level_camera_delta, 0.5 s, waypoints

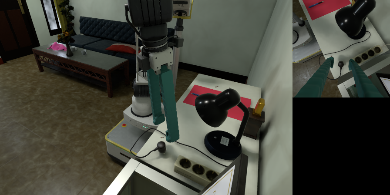R 78 437 473, 17 98 10, 44 2 -90, 71. Camera 581, 1 55 84, 100 -2 0

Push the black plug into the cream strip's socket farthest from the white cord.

R481527489499489500500
